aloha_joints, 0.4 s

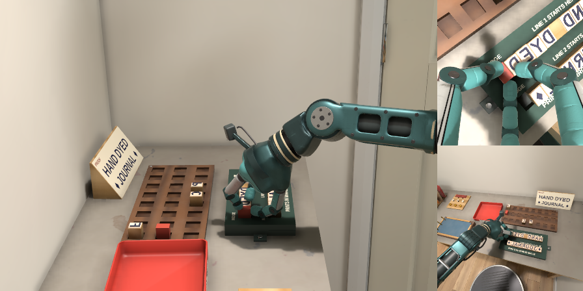R joints 47 -18 106 25 -39 107, 302 -260 51, 10 -54 -84, -100 -5 -9, 18, tips 0 -18 152, 14 8 151, -15 9 151. Torso joints 781. Camera 713 736 601, -31 -87 -37, -94 35 -3
[0.821, -0.311, 1.856, 0.434, -0.674, 1.867, 0.12, 0.000, -0.018, 0.152, 0.014, 0.008, 0.151, -0.015, 0.009, 0.151, 0.781]

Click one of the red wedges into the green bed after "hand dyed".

[0.822, -0.310, 1.853, 0.436, -0.672, 1.865, 0.21, 0.000, -0.023, 0.153, 0.021, 0.012, 0.153, -0.020, 0.012, 0.152, 0.781]
